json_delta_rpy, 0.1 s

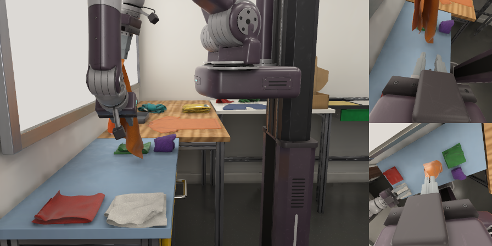R 388 -36 1162, 25 -1 -97, -23 -97 -5, 2. L 354 152 981, 1 -84 -54, -100 -2 1, 26. Base. Camera 183 993 1136, 0 -98 -19, -100 0 -1

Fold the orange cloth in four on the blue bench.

{"right": {"position": {"x": -1.8, "y": 0.1, "z": 0.2}, "rotation": {"roll": -0.2, "pitch": 0.0, "yaw": 1.0}, "grip": 0.03}, "left": {"position": {"x": 3.5, "y": -3.2, "z": -1.9}, "rotation": {"roll": -0.3, "pitch": 0.1, "yaw": -1.0}}}
